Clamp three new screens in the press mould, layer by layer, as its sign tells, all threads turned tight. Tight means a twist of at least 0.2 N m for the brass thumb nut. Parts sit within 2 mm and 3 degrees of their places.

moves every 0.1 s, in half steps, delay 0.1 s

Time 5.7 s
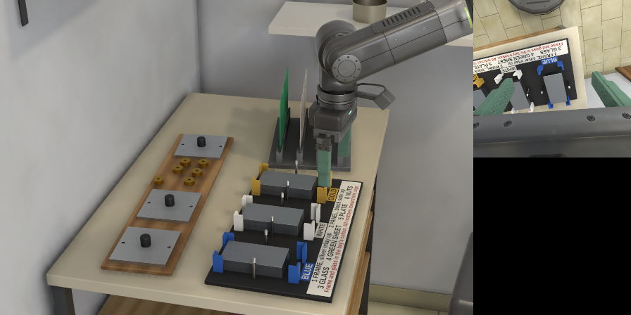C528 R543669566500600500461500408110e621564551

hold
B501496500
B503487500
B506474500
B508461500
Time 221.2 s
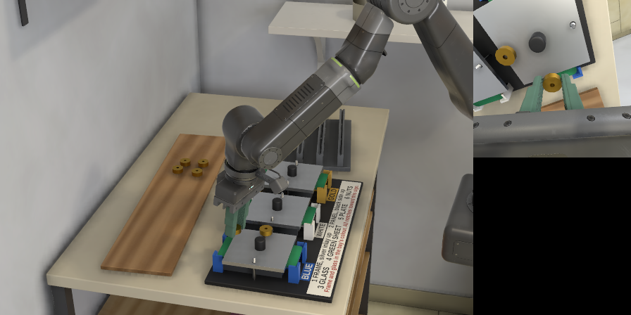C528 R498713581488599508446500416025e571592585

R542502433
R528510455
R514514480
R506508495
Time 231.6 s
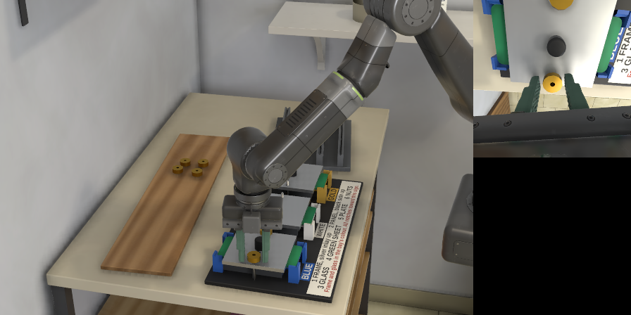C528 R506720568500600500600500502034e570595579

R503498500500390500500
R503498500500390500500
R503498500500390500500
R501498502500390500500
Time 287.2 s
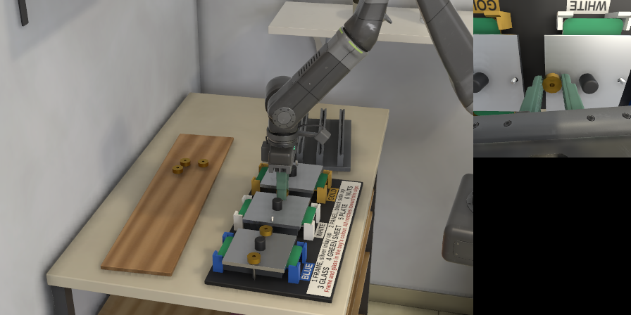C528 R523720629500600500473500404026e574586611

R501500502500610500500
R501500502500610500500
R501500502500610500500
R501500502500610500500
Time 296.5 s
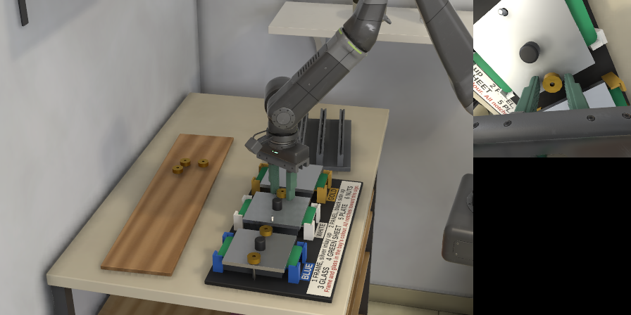C528 R523720629501600500419500559034e574586611

R501500502498390501500
R503500500500390500500
R503498500500390500500
R502498499500390500500
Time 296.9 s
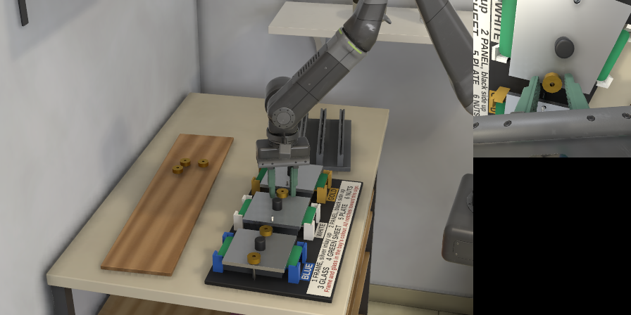C528 R523720630500600500402500480034e574586612

R501498502500390500500
R503500500500390500500
R503498500500390500500
R502496499500396500500
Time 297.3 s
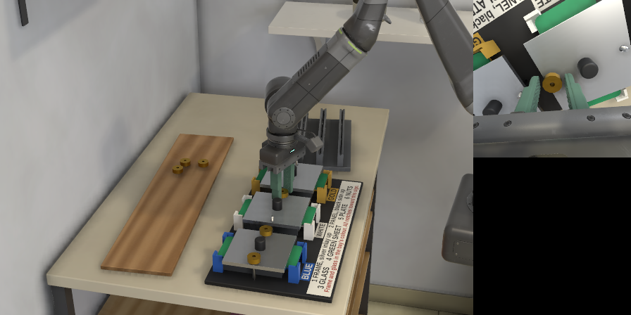C528 R523720630500600500449500414034e574586612

R500484500500432500500
R498472504500468500508
R485464516500480500500
R466464528500476500500
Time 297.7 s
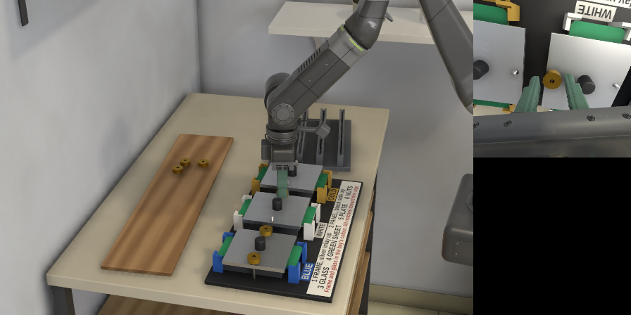C528 R522717630500600500499500400034e576585612

R444480545500472500500
R427498556500470500500
R421508564500470500500
R419510566501470502500
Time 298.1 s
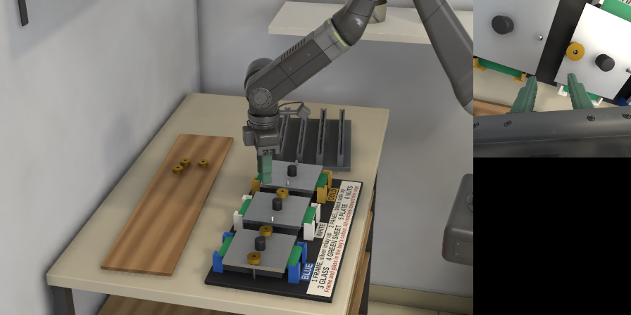C528 R511713639500600500520500402042e572588616

R419510566500470503500
R419510566498470501500
R419508566500470500500
R418508564501470502500
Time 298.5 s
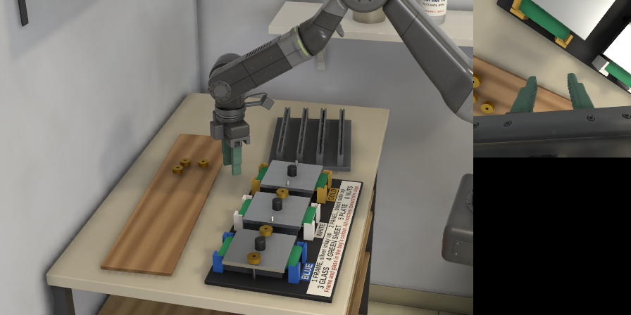C528 R492715653500600499542499409042e560601624

R418510564501470502500
R418510564501470502500
R421508564501472502500
R426506558501474502500
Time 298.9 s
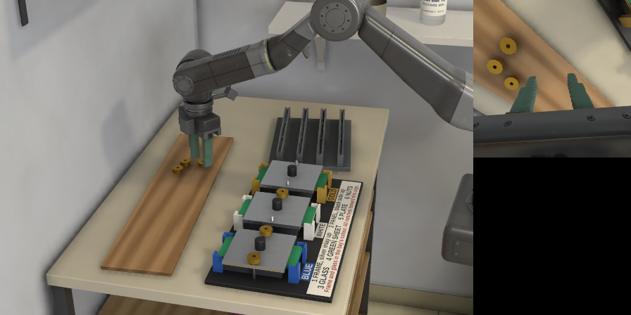C528 R474718667501600500561499421042e549618632

R444506545500480503500
R464504528500486503500
R483498514
hold
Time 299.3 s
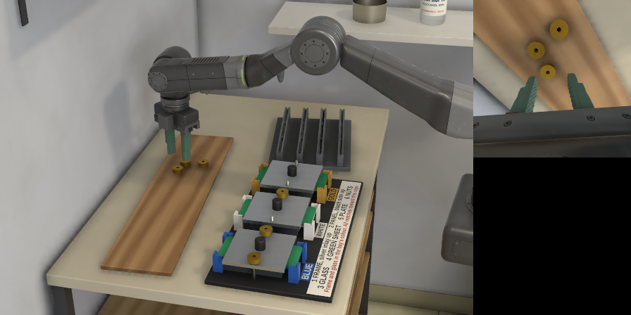C528 R461720677500600499573499432042e542637638

hold
hold
R502512499
R502528499
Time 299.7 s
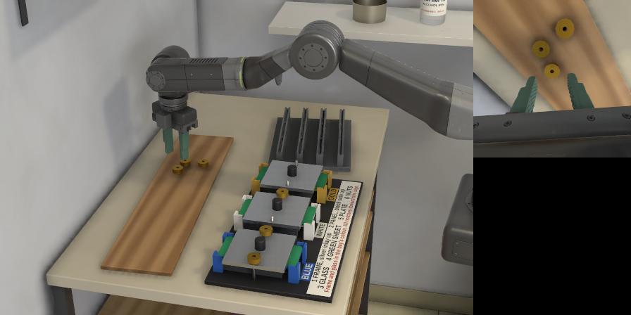C528 R461719678500600500574500432042e541638638

R502542499
R502544499
R502536499
R503520500
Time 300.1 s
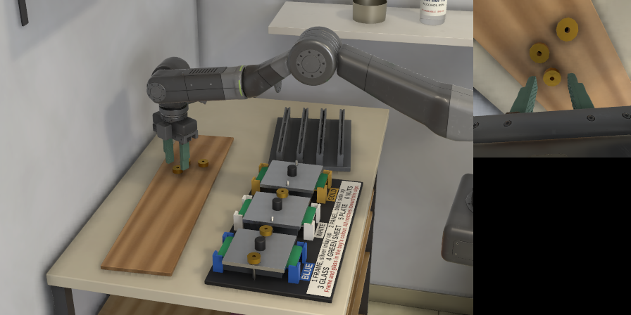C528 R460728678500600500573500432042e540642638

R503506500
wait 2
R502498499500500500460
R502498499500500500460
R503498500500500500460
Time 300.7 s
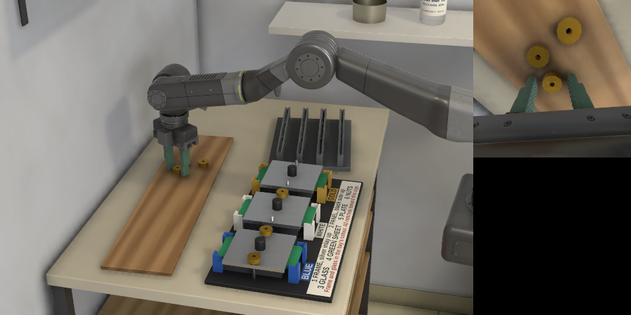C528 R460731678500600500573500432042e540644638

R503498500
R503498500500500500460
hold
R502496499
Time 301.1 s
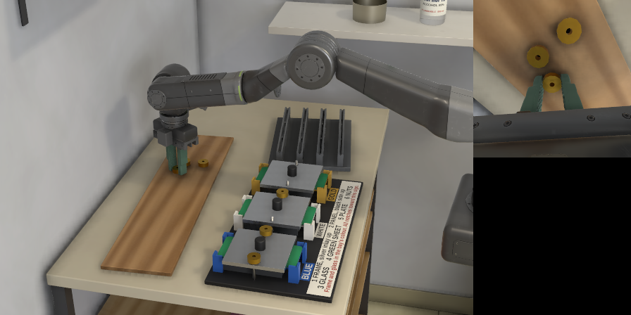C528 R460731678500600500573500432024e540644638

R503486497
R506474495500498500500
R516462481500492500500
R528458465500486500500
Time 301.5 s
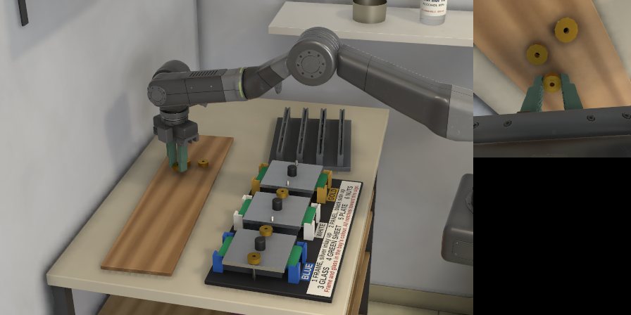C528 R461727677500600500574500433024e540642638

R544466444500476500500
R556478429500470500500
R562482421500466500500
R562484419500466500500
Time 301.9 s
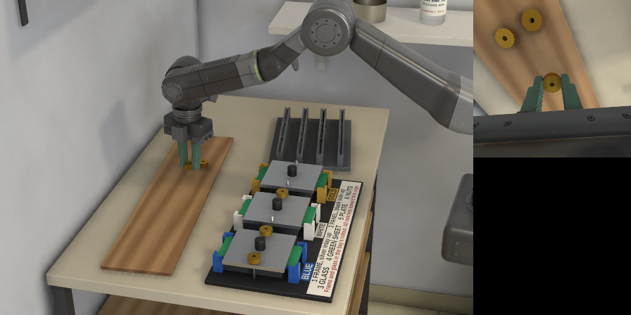C528 R471721664500600500586500448024e546623632

R563486420500466500500
R563486420499466498500
R563484420499466498500
R562486421500466500500
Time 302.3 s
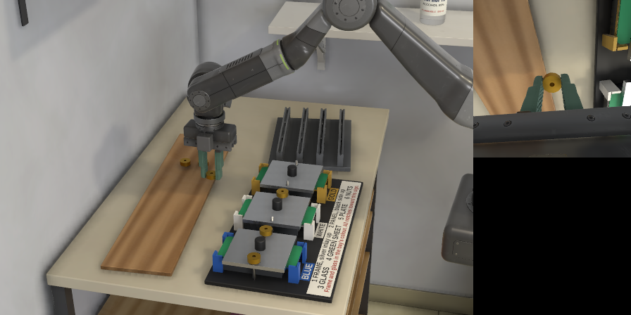C528 R484718647500600500596500472024e554607622

R562486421500466500500
R563486420499466498500
R563486420499466498500
R563486420500466500500
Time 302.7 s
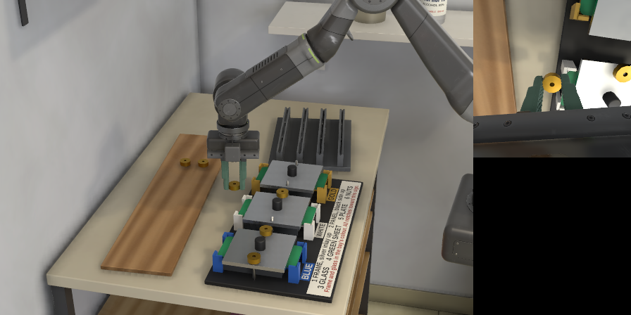C528 R498716629500600500600500498024e563596612

R563486420500466500500
R560486423500466500500
R552494432499468498500
R546504446499472498500
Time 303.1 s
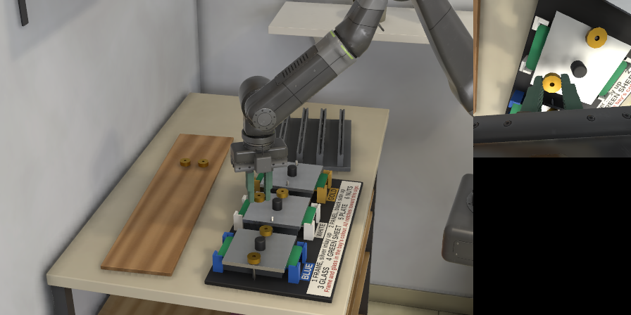C528 R511713612500600500597500524024e573587603

R528510465500480500500
R517512483500488500500
R506508495500494500500
hold
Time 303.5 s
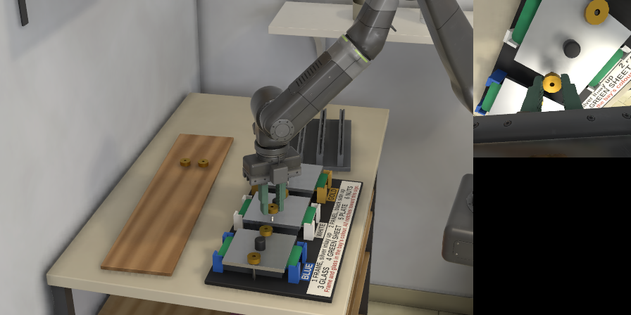C528 R516716605500600500593500537024e575586599

hold
hold
R504504502
R504510502
R504512502
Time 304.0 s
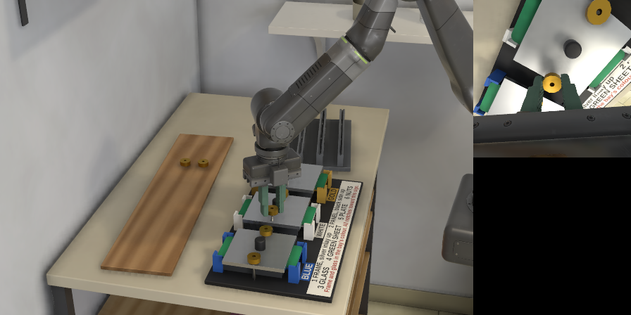C528 R516717605500600500593500537024e575586598

R501510502
R501508502
R503506500498506501500
R503504500498544501500
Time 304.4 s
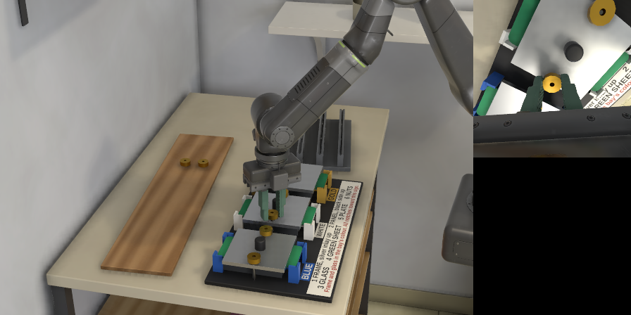C528 R516719605500600500593500537024e573587598

R503500500500584500500
R503500500500600500500
R503500500500602500500
R503500500500604500500
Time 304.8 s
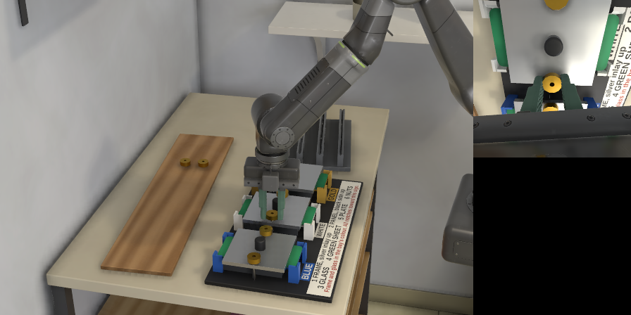C528 R516719605500600500597500477024e573588598

R503500500500604500500
R503500500500604500500
R503500500500604500500
R503500500500604500500
